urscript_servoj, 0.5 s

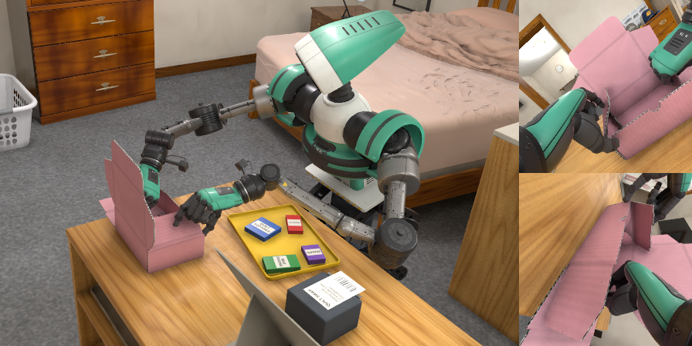R joints 78 35 -55 86 65 -53 -53, 703 -90 843, 62 -10 -77, 16 99 1, 0, tips 7 40 122, 17 50 123, 6 46 59, -10 43 55, -22 41 51. L joints 71 47 -54 119 17 -64 57, 634 106 907, 53 -9 -84, -83 14 -53, 45, tips 14 -6 124, 14 -89 125, 6 -43 73, -10 -40 65, -21 -39 59. Torso joints 132. Base. Camera 1216 1119 1717, -53 -69 -49, -82 57 7
servoj([1.3563, 0.6062, -0.9628, 1.5060, 1.1308, -0.9185, -0.9192]) # right
rq_move(255) # right
set_thumb([0.007, 0.040, 0.122]) # right
set_index([0.017, 0.050, 0.123]) # right
set_middle([0.006, 0.046, 0.059]) # right
set_ring([-0.010, 0.043, 0.055]) # right
set_little([-0.022, 0.041, 0.051]) # right
servoj([1.2331, 0.8120, -0.9498, 2.0687, 0.3021, -1.1176, 0.9923]) # left
rq_move(135) # left
set_thumb([0.014, -0.006, 0.124]) # left
set_index([0.014, -0.089, 0.125]) # left
set_middle([0.006, -0.043, 0.073]) # left
set_ring([-0.010, -0.040, 0.065]) # left
set_little([-0.021, -0.039, 0.059]) # left
set_torso([0.132])
set_base([0.000, 0.000, 0.0000])

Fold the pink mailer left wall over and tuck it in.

servoj([1.3406, 0.5900, -0.9763, 1.4613, 1.1470, -0.9061, -0.9548]) # right
set_thumb([0.018, 0.067, 0.110]) # right
set_index([0.022, 0.027, 0.110]) # right
set_middle([0.007, 0.045, 0.062]) # right
set_ring([-0.010, 0.044, 0.055]) # right
set_little([-0.021, 0.041, 0.051]) # right
servoj([1.4062, 0.7347, -0.9726, 1.8255, 0.8140, -1.1643, 0.6211]) # left
rq_move(197) # left
set_thumb([0.015, -0.016, 0.125]) # left
set_index([0.015, -0.079, 0.125]) # left
set_middle([0.006, -0.043, 0.067]) # left
set_ring([-0.010, -0.041, 0.060]) # left
set_little([-0.021, -0.040, 0.054]) # left
set_torso([0.131])
set_base([0.000, 0.000, 0.0003])
